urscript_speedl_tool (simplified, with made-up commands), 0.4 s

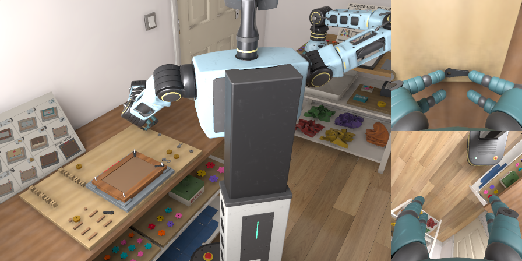R 463 579 1301, 0 100 0, -99 0 -14, 112, tips 19 -66 131, 19 66 131, -19 66 131, -19 -66 131. L -283 893 1392, 0 100 0, -80 0 60, 34, tips 19 25 110, 19 -25 110, -19 -25 110, -19 25 110. Base. Camera 904, -2 55 83, 100 4 0

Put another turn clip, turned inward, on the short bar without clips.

right: speedl(in_tool([0.000, 0.000, 0.000, 0.00, 0.00, 0.00]), a=5)
right: rq_move(0)
right: set_thumb([0.000, 0.000, 0.000])
right: set_index([0.000, 0.000, 0.000])
right: set_middle([0.000, 0.000, 0.000])
right: set_ring([0.000, 0.000, 0.000])
left: speedl(in_tool([0.000, 0.000, 0.000, 0.00, 0.00, 0.00]), a=5)
left: rq_move(195)
left: set_thumb([0.000, -0.010, -0.002])
left: set_index([0.000, 0.010, -0.002])
left: set_middle([0.000, 0.009, -0.001])
left: set_ring([0.000, -0.009, -0.001])
set_base([0.000, 0.000, 0.000])
